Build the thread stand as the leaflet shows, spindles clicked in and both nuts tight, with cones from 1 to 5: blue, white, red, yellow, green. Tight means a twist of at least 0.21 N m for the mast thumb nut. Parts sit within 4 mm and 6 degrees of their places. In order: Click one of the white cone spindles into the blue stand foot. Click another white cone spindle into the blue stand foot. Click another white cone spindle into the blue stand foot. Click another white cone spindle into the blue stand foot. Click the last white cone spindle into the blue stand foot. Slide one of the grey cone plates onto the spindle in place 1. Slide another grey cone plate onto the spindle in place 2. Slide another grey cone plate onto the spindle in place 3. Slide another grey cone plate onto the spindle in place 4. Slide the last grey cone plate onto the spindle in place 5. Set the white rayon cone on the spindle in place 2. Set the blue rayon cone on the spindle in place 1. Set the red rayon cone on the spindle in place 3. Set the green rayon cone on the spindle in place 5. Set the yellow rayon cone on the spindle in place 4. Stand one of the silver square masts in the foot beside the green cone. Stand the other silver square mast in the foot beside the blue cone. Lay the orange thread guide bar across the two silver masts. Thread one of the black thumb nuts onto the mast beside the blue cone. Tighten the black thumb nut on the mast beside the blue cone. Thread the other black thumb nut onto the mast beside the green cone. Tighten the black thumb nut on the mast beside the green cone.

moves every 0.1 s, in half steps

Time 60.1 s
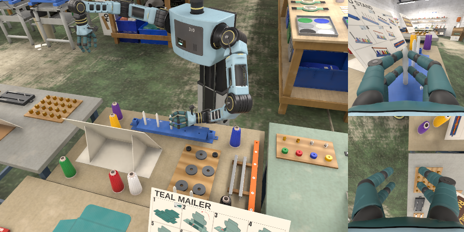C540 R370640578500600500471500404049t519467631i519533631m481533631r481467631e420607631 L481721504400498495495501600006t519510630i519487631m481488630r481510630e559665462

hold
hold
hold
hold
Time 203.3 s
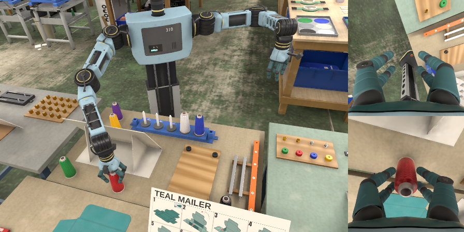C540 R418722413500600500600500491039t519473631i519528631m481528631r481472631e394638481 L608655499500600500437500422048t519532631i519468631m481468631r481532631e600612574

Rt500505500i500495500m500495500r500505500
Rt500504500i500495500m500495500r500505500
Rt500504500i500495500m500495500r500505500
Rt500504500i500495500m500495500r500505500
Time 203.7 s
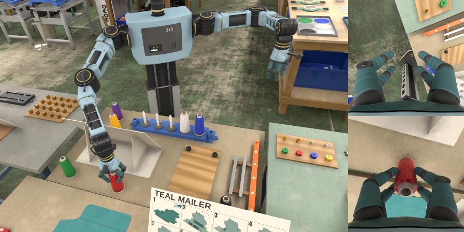C540 R418722413500600500600500491030t519477631i519524631m481522631r481478631e394638481 L608655499500600500437500422048t519532631i519468631m481468631r481532631e600612574

Rt500499500i500500499m500495500r500505500
Rm500495500r500501500
Rt500507498i500488497m500490497r500510497
Rt500514496i500479494m500482493r500519493
Rt500515495i500478492m500480491r500522491
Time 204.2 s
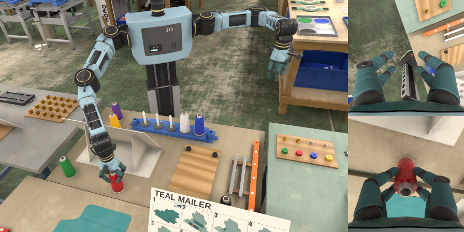C540 R418722413500600500600500491026t519479631i519521631m481519631r481480631e394638481 L608655499500600500437500422048t519532631i519468631m481468631r481532631e600613574

Ri500480493
Rr500519492
hold
hold
R499486504
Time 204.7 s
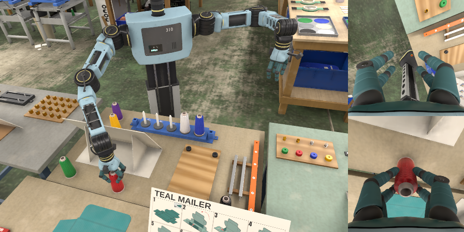C540 R418722413500600500600500491025t519480630i519521631m481518631r481481631e394638481 L608655499500600500437500422048t519532631i519468631m481468631r481532631e600612574

R499470502
R501446502500498500500e482470497
R504426501500494500500
R510404501500488500500t499513496i500479492m500480492r500520492
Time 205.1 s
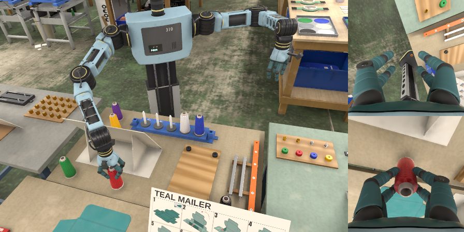C540 R419712413500600500600500493025t519480630i519521631m481518631r481481631e390634480 L608655499500600500437500422048t519532631i519468631m481468631r481532631e600612574

R518388501500482500500t499515495i500476490m500477490r500523490
R527378501500476500500t499517493i500473488m500475488r500525488
R532372504502472501500t500518493i500472487m500474487r500527487
R535370507502468501500
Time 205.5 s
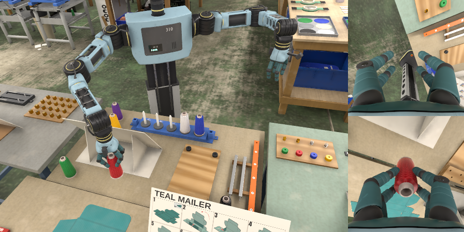C540 R424692413500600499600500507024t519480630i519520631m481518630r481482630e387627480 L608655499500600500437500422048t519532631i519468631m481468631r481532631e600612574

R540370513502466501500r500526488e502452492
R544372520500464500500e505448489
R548376530500464500500
R552382539502460501500
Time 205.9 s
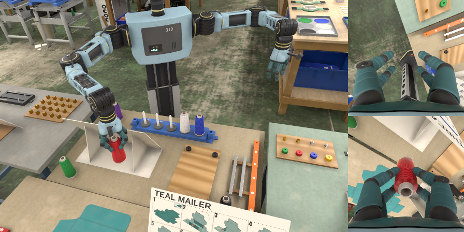C540 R431670417500600499596501528024t519480630i519520631m481518630r481482630e386618479 L608655499500600500437500422048t519532631i519468631m481468631r481532631e600612574

R555390548502458499500
R560402562502456499500
R565414574502454499500
R566434586502454501500
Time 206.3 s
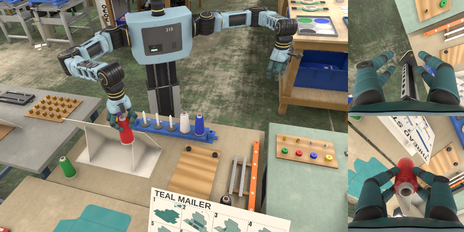C540 R442654427500600499585500552024t519480630i519520631m481518630r481482630e386613479 L608655499500600500437500422048t519532631i519468631m481468631r481532631e600612574

R567452597502452501500
R565474605502452501500e502492499
R565490611502452499500e504494499 Le501500498
R562510614502452499500
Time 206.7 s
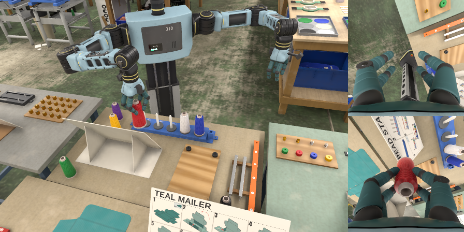C540 R453650445500600499568501574024t519480630i519520631m481518630r481482630e386611479 L608655499500600500437500422048t519532631i519468631m481468631r481532631e600611575

R559526618502454499500
R557536617502454499500
R554544616502454499500
R550552615502454501500
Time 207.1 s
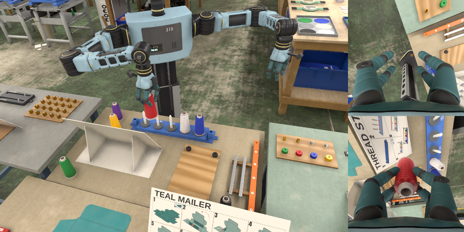C540 R463656464500600499545501589024t519480630i519520631m481518630r481482630e388613478 L608655499500600500437500422048t519532631i519468631m481468631r481532631e600612574

R548558612502454501500
R545564610502454499500e541528486
R543568609502454499500i501472486m501474488r501526488e545526485
R542570607502452499500
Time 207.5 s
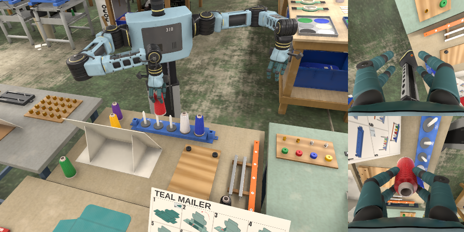C540 R471668483499600499519501598024t519480630i519520630m481518630r481482630e395618476 L608655499500600500437500422048t519532631i519468631m481468631r481532631e600612574

R540572604502452499500
R537572599502454499500
R533572592501456498500
R526568573501464498500
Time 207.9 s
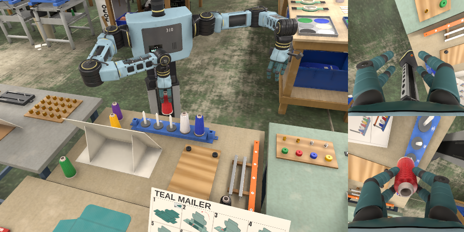C540 R478680499499600499492501600023t519480630i519520630m481518630r481482630e405624473 L608655499500600500437500422048t519532631i519468631m481468631r481532631e600613574

R516560554501472498500t499517493i501472486m501475488r501526488
R508548533501484498500
R502534517
R498520506i501472486m501475488r501526488
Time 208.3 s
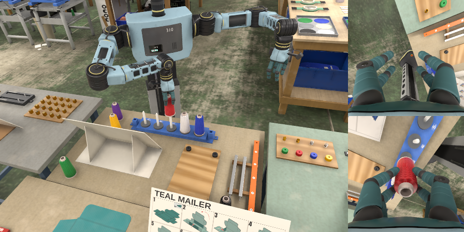C540 R480689504500600500483500598023t519480630i519520630m481518630r481482630e410629474 L608655499500600500437500422048t519532631i519468631m481468631r481532631e600613574

Ri501472486m501475488r501526488
Ri501472486m501475488r501526488
Ri501472486m501475488r501526488
Ri501472486m501475488r501526488
Ri501472486m501475488r501526488
R498504501i501472486m501475488r501526488
R498510499502498501500i501472486m502475488r502526488
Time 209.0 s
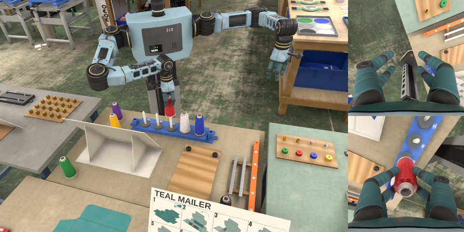C540 R480689504500600500483500598023t519480630i519520630m481518630r481482630e410630474 L608655499500600500437500422048t519532631i519468631m481468631r481532631e600613574

R498524499i502472486m502475488r502526488
R499536498i502472486m502475488r502526488
R498554499i502472486m502475488r502526488
R498566501i502472486m502475488r502526488
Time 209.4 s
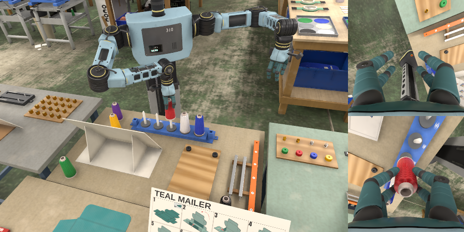C540 R480695504500600501482499598023t519480630i519520630m481518630r481482630e410632474 L608655499500600500437500422048t519532631i519468631m481468631r481532631e600613574

R497576503i502472486m502475488r502526488
R497576503i502472486m502475488r502526488
R498566501i502472486m502475488r502526488
R498552501i502472486m502475488r502526488
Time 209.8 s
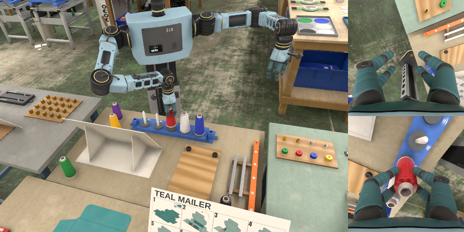C540 R480708504499600501482499598023t519480630i519520630m481518630r481482630e411638476 L608655499500600500437500422048t519532631i519468631m481468631r481532631e600613574

R498534501i502472486m502475488r502526488
R496520501t499513495i501478490m501481492r501520492
R498510501t500504499i501492498m501493498r501507498
R498504501500502500500t500499500i500501500m500501500r500499500
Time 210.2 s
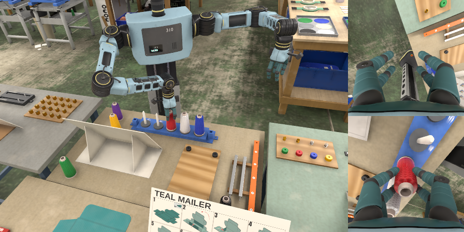C540 R480713504500600501482499598024t519480630i519520630m481518630r481481631e411640477 L608655499500600500437500422048t519532631i519468631m481468631r481532631e600613574

Rt500497500i500503500m500503500r500497500
Rt500495500i500505500m500505500r500496500
Rt499489500i500511500m500513500r500488500
Rt499489501i500512500m500514500r500486500
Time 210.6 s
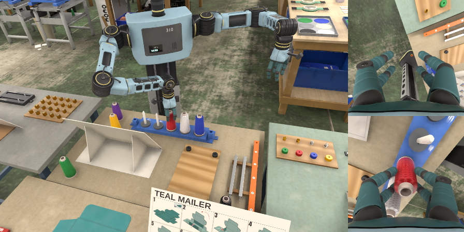C540 R480714504499600501483499598036t519474630i519526631m481524631r481476631e411640477 L608655499500600500437500422048t519532631i519468631m481468631r481532631e600613574

Rt499494501i500507500m500509500r500491500
Rr500497500
hold
R498496501i500499500
R498476501
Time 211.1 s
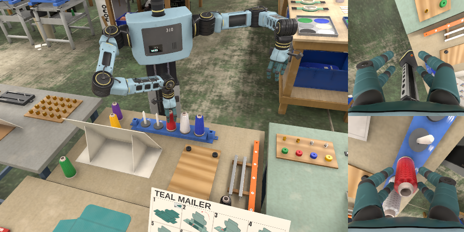C540 R480713504499600501483499598049t518468631i519533631m481532631r481468631e411640477 L608655499500600500437500422048t519532631i519468631m481468631r481532631e600613574

R498454501498500499500
R497428497498502499500
R493410488498506499500t500498500i500502500m500502500r500498500
R486404469500514500500
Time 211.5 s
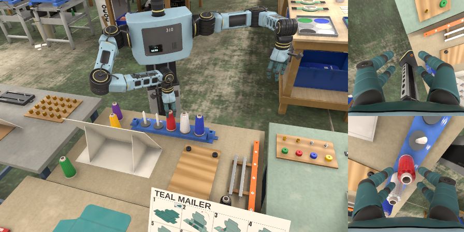C540 R480703503500600500484500599049t518467631i519532631m481533631r481468631e409636476 L608655499500600500437500422048t519532631i519468631m481468631r481532631e600613574

R475406446500524500500
R462414426500534500500
R447420411500542500500e428446507 L496498501
R434426408500546500500
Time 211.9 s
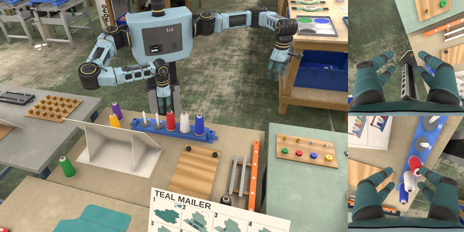C540 R475688492500600500501500600052t518466631i519534631m481534631r481466631e400628475 L608655499500600500437500422048t519532631i519468631m481468631r481532631e600613574

R424432407500546500500
R414440411499546502500
R408444413499546502500
R401452415499546502500
